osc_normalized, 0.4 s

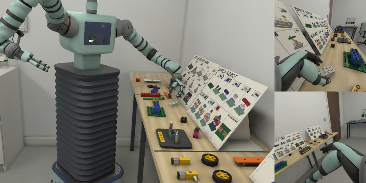R 313 -433 265, 20 82 -54, 97 -24 0, 81, tips 13 -10 103, 18 89 104, 3 90 105. L 467 285 60, -1 -68 -73, -100 0 1, 46, tips 12 -10 105, 18 -69 106, 3 -69 106. Base. Camera 1273 -865 464, -67 69 -28, 70 71 7

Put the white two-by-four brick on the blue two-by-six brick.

[0.000, 0.000, 0.000, 0.000, 0.000, 0.000, -1.00, 0.000, 0.000, 0.000, 0.000, 0.000, 0.000, 0.000, 0.000, 0.000, 0.117, -0.086, -0.172, 0.004, -0.011, -0.001, -0.14, 0.000, 0.000, 0.000, 0.000, 0.000, 0.000, 0.000, 0.000, 0.000, 0.000, 0.000, 0.000]
